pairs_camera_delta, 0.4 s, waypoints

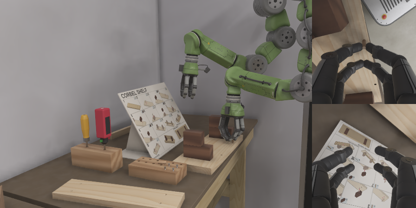R 145 -44 1363, -11 98 16, 9 17 -98, 39, tips 18 -28 147, 18 27 147, -18 27 147, -18 -27 147. L 315 142 1236, -4 99 10, 71 10 -70, 3, tips 19 9 146, 18 -10 146, -18 -6 145, -18 6 145. Base. Camera 420, -4 -98 -17

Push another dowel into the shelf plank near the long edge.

R: position x=+0 y=+0 z=+0 grip=+1 thumb thumb_x=+0 thumb_y=+0 thumb_z=+0 index index_x=+0 index_y=+0 index_z=+0 middle middle_x=+0 middle_y=+0 middle_z=+0 ring ring_x=+0 ring_y=+0 ring_z=+0 | L: position x=+1 y=+3 z=+1 grip=-2 thumb thumb_x=+0 thumb_y=+1 thumb_z=+0 index index_x=+0 index_y=-1 index_z=+0 middle middle_x=+0 middle_y=-1 middle_z=+0 ring ring_x=+0 ring_y=+1 ring_z=+0 | base forward=+0 left=+0 turn_left=+0.0
